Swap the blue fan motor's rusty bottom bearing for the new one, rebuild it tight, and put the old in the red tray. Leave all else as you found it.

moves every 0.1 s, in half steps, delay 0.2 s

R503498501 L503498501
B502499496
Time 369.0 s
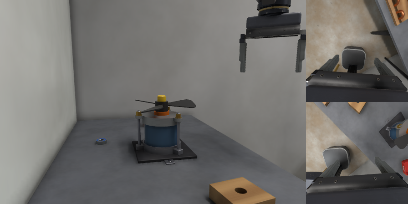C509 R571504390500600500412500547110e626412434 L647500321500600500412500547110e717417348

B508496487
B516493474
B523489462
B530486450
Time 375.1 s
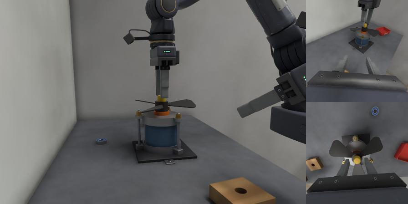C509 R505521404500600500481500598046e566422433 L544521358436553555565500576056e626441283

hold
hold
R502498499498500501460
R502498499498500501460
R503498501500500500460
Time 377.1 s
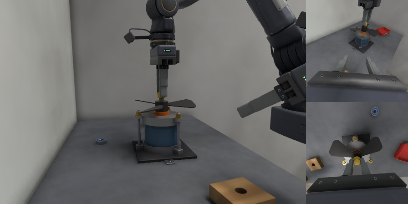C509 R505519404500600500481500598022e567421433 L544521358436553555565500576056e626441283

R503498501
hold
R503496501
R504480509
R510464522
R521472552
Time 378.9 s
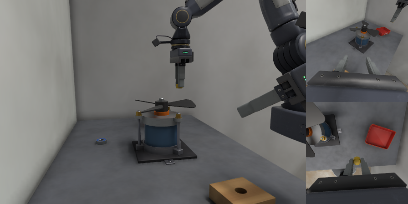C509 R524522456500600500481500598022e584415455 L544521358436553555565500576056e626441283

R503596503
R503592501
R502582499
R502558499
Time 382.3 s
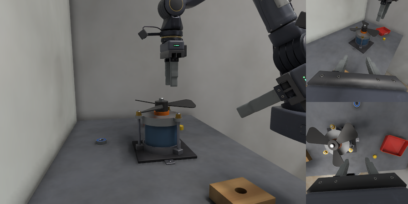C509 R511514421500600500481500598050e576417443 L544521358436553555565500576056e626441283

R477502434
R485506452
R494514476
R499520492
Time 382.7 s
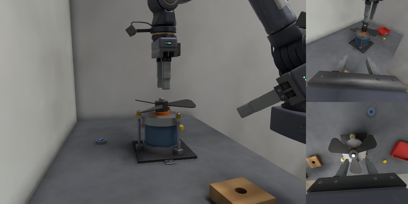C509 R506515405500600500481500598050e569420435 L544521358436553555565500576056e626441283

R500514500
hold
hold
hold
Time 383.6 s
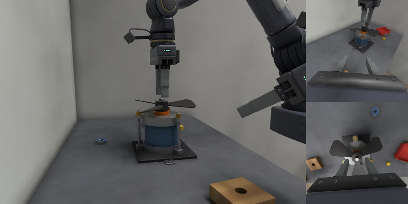C509 R505521404500600500480500598050e566422433 L544521358436553555565500576056e626441283

R502512499
R500506500
hold
hold
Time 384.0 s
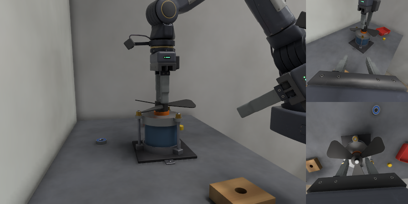C509 R505524404500600500481500598050e565423432 L544521358436553555565500576056e626441283

hold
R503498501500500500460
R503498501500500500460
R503500501500500500460
hold
R503498501500500500460
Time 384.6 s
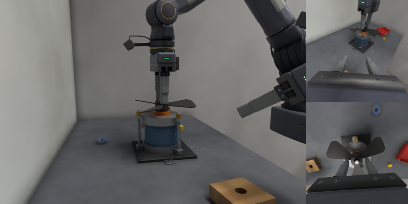C509 R505524404500600500481500598040e565423432 L544521358436553555565500576056e626441283

hold
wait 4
R503488501
R503478501
R503468501
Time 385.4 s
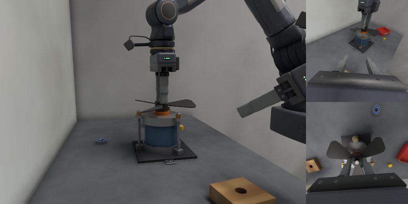C509 R505524404500600500481500598035e565423432 L544521358436553555565500576056e627441283

R503460501
R500456500
R500454500
R500440500
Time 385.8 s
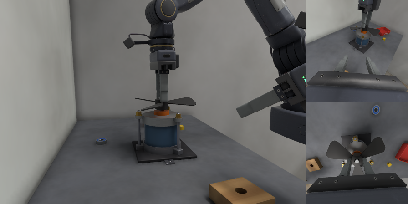C509 R505521404501600500481500598035e567422433 L544521358436553555565500576056e627440283

R500440500
R502450499
R502462499
R500502500
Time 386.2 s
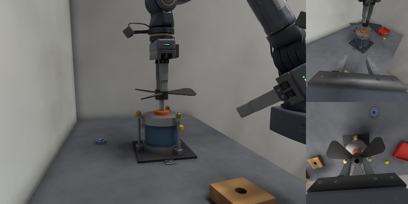C509 R505513404500600500481500598035e570420435 L545521358436553555565500576056e627440283

R500512500
hold
hold
R498488481
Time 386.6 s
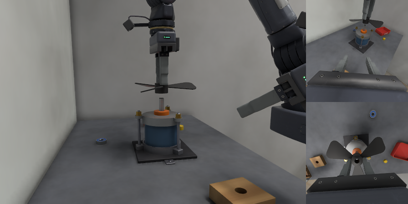C509 R505511404500600500481500598035e570420435 L544521358436553555565500576056e626441283

R491480460
R481486429
R476494408
R476498397
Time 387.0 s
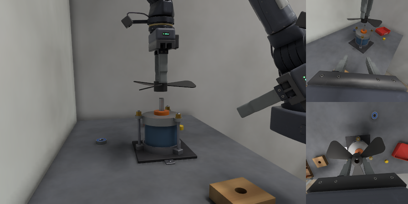C509 R503509398500600500481500598035e567422430 L544521358436553555565500576056e626441283

R477498394
R475498395
R475500400
R476512399
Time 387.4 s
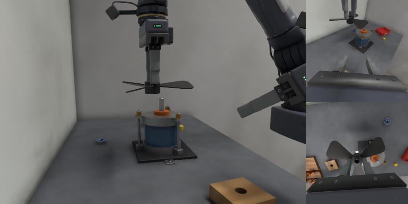C509 R498509375501600500481500598035e560430415 L544521357436553555565500576056e626440283

R480528411
R486560440
R493590475
R498602496
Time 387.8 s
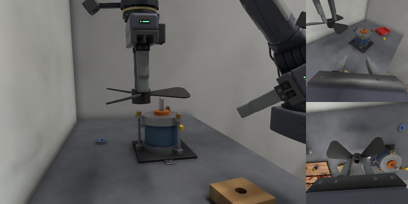C509 R493514354500600500480500598035e554444400 L544521357436553555565500576056e626440283

R501606502
R502600504
R502592504
R501572502
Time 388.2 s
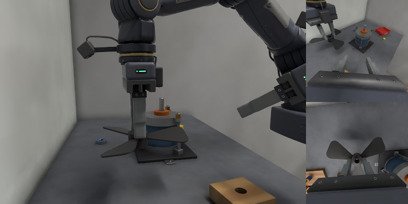C509 R492537352500600500481500598035e550452398 L545521357436553555565500576056e627440283

R501548502
R501526502
R503516503
R503506501
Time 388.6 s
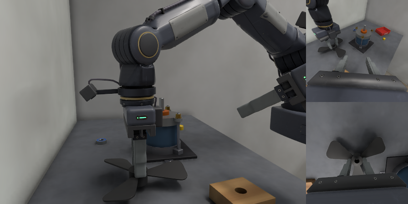C509 R492551352500600500481500598035e548458396 L544521357436553555565500576056e627440283

hold
hold
R501498502
hold
hold
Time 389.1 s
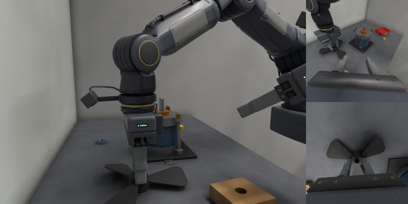C509 R492553353500600500481500598035e548458396 L544521357436553555565500576056e627440283

hold
R501498502500500500513
hold
hold
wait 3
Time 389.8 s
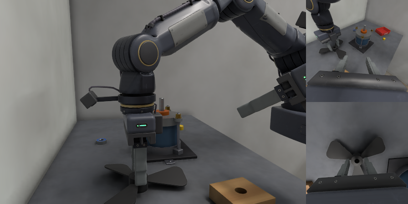C509 R492553353500600500481500598048e547458396 L544521357436553555565500576056e627440283

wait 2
R503472501501510502475
R503444501501526502500
R503418501498548501500
R501410506500566500500
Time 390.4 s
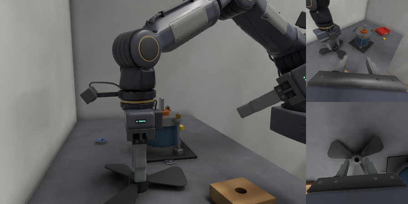C509 R492547352499600500490500599048e549455396 L544521357436553555565500576056e627440283

R500404520500578500500
R501414537500582500500
R499438555500584500500
R498468569499584498500
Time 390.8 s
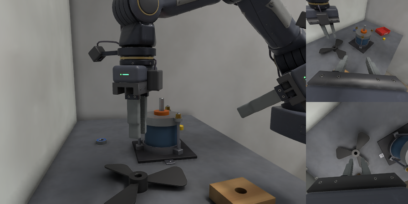C509 R492527357499600500544500590023e555444398 L544521357436553555565500576056e627441283

R497486587499582498500
R497496600500580500500
R496498603500578500500
R498498602500576500500
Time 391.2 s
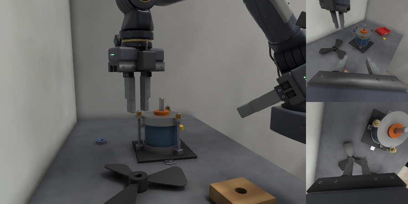C509 R491523374500600500588500548023e558436405 L544521357436553555565500576056e627441283

R498498597500574500500
R498500584500566500500
R498500560502548499500
R499500538502534499500
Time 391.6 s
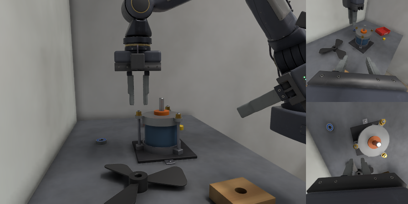C509 R490523395500600500600500494023e559432412 L544521358436553555565500576056e627441283

R501508522501524502500
R501514513501518502500
R502510505500508500500
hold
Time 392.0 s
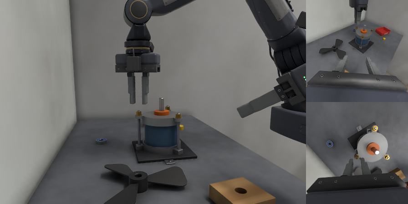C509 R489525401500600500596500474023e559432413 L544521358436553555565500576056e626441283

R503500501500500500500
R502498499
R502500499
R502508499500504500500
R502516499500510500500
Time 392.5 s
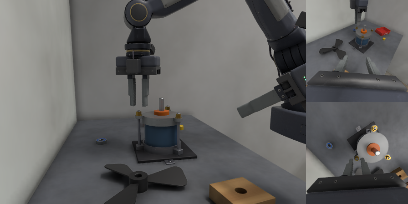C509 R489526401500600500596500473023e559432413 L544521358436553555565500576056e626441283

R500516500500508500500
R500514500500504500500
R502512499
R502512499
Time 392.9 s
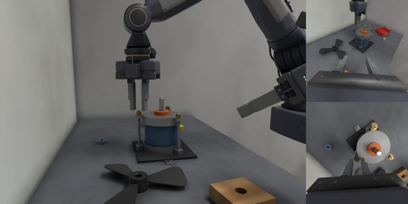C509 R489529401500600500595500468023e558434412 L544521358436553555565500576056e626441283

hold
R503502501
hold
hold
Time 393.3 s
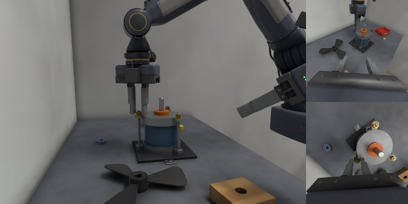C509 R489531401500600500595500467023e557434411 L544521358436553555565500576056e627441283

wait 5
R502498499500496500477
R502498499500490500500
R503498501500474500500
R503498501500456500500
R504498500500430500500
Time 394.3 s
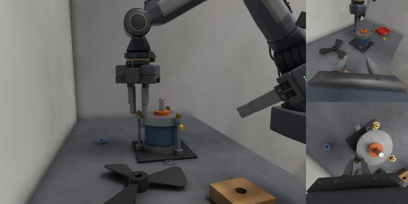C509 R489531400500600501596500473015e557434412 L544521357436553555565500576056e626441283

R503498501500408500500
R503498501500400500500
R503498501500398500500
R503498501500400500500
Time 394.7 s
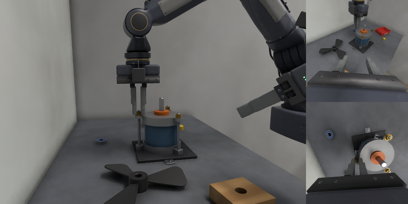C509 R489531400500600501595500530012e556433417 L544521358436553555565500576056e627441283

R503498501500400500500
R503498501499396498500
R503498501499396498500
R502498499500398500500
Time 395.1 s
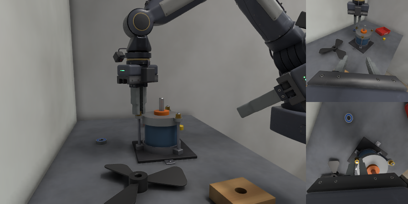C509 R489531400499600500548500588012e554434424 L544521358436553555565500576056e627441283

R502498499500400500500
R502498499500398500500
R502498499500400500500
R502498499500398500500
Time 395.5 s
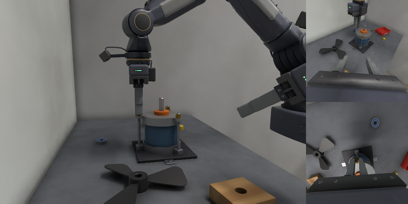C509 R489531401500600500472500596012e552435429 L544521358436553555565500576056e626441283

R502498499500396500500
R504498498500400500500
R504498498499400498500
R504498498499400498500
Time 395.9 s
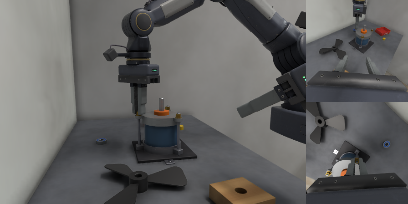C509 R489531401500600500413500549012e551436434 L544521358436553555565500576056e626441283

R504498498500400500500
R504498498500398500500
R504498498500398500500
R504498498499400498500
